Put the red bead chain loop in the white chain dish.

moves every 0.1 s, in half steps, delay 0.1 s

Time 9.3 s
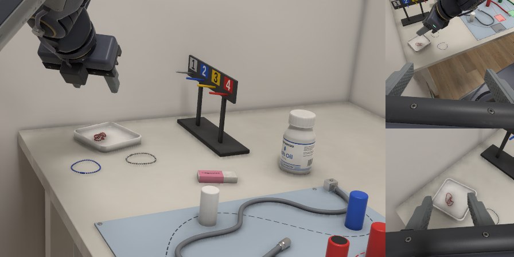C520 R466576496515567572598500479061e478495390 L398535463580560504498509400110e304529406

R500500500
hold
hold
hold
hold
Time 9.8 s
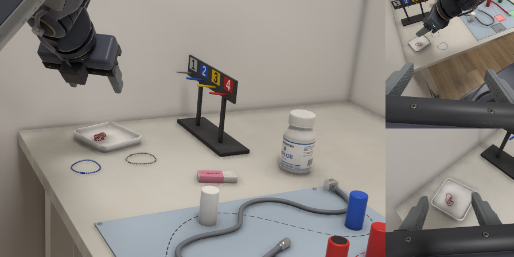C520 R466576496515568572598500479066e478495391 L398535463580560504498509400110e304529406

hold
hold
hold
hold
hold
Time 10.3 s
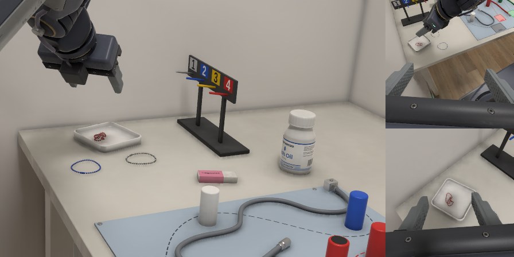C520 R466576496515568572598500479066e478495391 L398535463580560504498509400110e304529406

done
